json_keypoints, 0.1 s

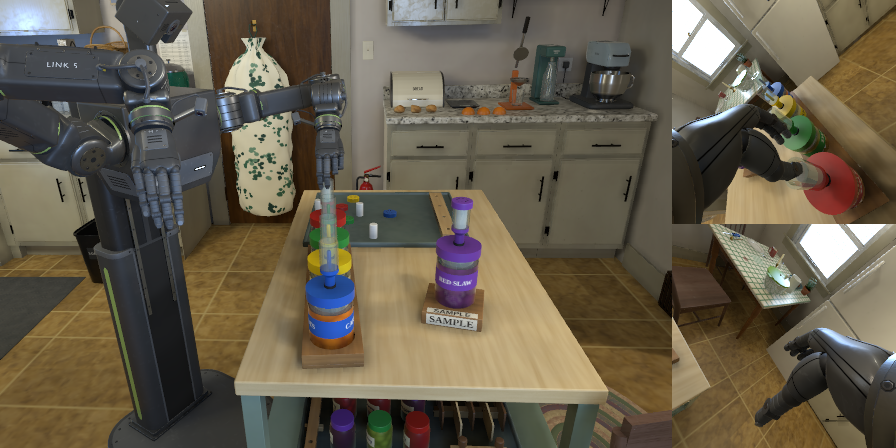R 478 -308 1185, 0 0 -100, 79 -62 0, 81, tips 13 -10 103, 18 89 104, 3 90 105, -11 90 102, -24 88 86. L 435 149 1088, 1 0 -100, -56 83 0, 35, tips 13 -15 105, 20 -63 106, 5 -62 105, -8 -34 56, -18 -33 50. Base. Camera 1059 -750 1447, -51 77 -39, 84 54 -2
{"right": {"points": [477.4, -308.5, 1305.0, 438.2, -277.1, 1185.0, 517.3, -339.2, 1185.0], "thumb": [12.5, -10.4, 103.3], "index": [17.7, 89.0, 104.3], "middle": [3.3, 89.6, 105.3], "ring": [-10.5, 89.9, 102.2], "little": [-23.7, 87.9, 85.8]}, "left": {"points": [434.4, 149.0, 1207.8, 420.1, 171.9, 1087.7, 450.5, 126.4, 1087.9], "thumb": [12.9, -15.4, 104.9], "index": [20.2, -63.0, 105.8], "middle": [5.4, -62.5, 105.5], "ring": [-8.1, -34.1, 55.5], "little": [-18.0, -32.7, 50.3]}, "base": [0.0, 0.0, 0.000]}

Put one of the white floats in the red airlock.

{"right": {"points": [477.5, -308.5, 1304.8, 438.3, -277.2, 1184.8, 517.4, -339.3, 1184.9]}, "left": {"points": [434.5, 148.9, 1200.2, 420.2, 171.7, 1080.1, 450.5, 126.2, 1080.3], "thumb": [12.6, -15.0, 104.9], "index": [20.6, -63.2, 105.8], "middle": [5.4, -62.2, 105.4], "little": [-17.5, -32.7, 50.1]}}
